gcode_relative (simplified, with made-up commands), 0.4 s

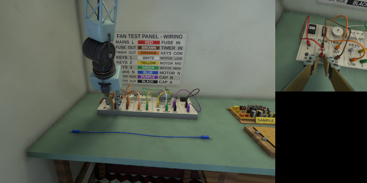R 539 -694 66, 0 -50 -86, -100 0 0, 20. Base. Camera 361 2 416, 8 -93 -36, -100 -8 1

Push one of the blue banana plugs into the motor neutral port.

G91 G1 X-0.2 Y18.8 Z33.8 A0.2 B-0.1 C0.3 S19.9
